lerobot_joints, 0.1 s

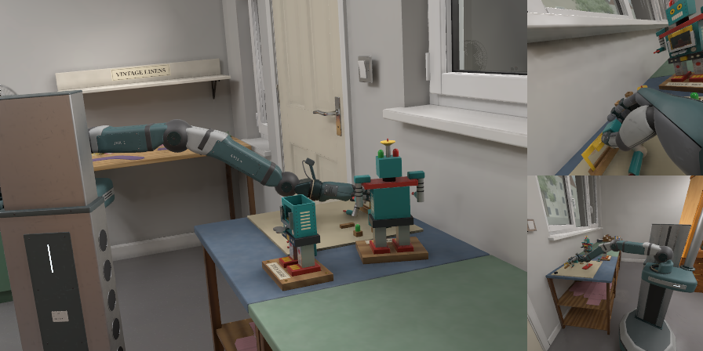R joints 89 80 44 -19 72, 109 -880 69, 58 -71 -40, -75 -66 8, 20, tips 15 29 125, 24 65 125, 6 64 126. Torso joints 555. Base. Camera -1686 -757 557, 97 9 -22, 8 -99 -8
{"j1.pos": 89.2, "j2.pos": 80.3, "j3.pos": 44.1, "j4.pos": -18.7, "j5.pos": 71.6, "grip.pos": 21, "thumb_x.pos": 15.1, "thumb_y.pos": 29.0, "thumb_z.pos": 124.7, "index_x.pos": 23.8, "index_y.pos": 65.1, "index_z.pos": 125.2, "middle_x.pos": 6.2, "middle_y.pos": 63.7, "middle_z.pos": 126.1, "t1.pos": 555.3, "forward.pos": 0.0, "left.pos": 0.0, "turn_left.pos": 0.0}

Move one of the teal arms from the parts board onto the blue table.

{"j1.pos": 89.2, "j2.pos": 80.3, "j3.pos": 44.0, "j4.pos": -18.7, "j5.pos": 71.6, "grip.pos": 19, "thumb_x.pos": 15.1, "thumb_y.pos": 28.0, "thumb_z.pos": 124.7, "index_x.pos": 23.8, "index_y.pos": 61.1, "index_z.pos": 125.2, "middle_x.pos": 6.1, "middle_y.pos": 63.4, "middle_z.pos": 125.8, "t1.pos": 555.3, "forward.pos": 0.0, "left.pos": 0.0, "turn_left.pos": 0.0}
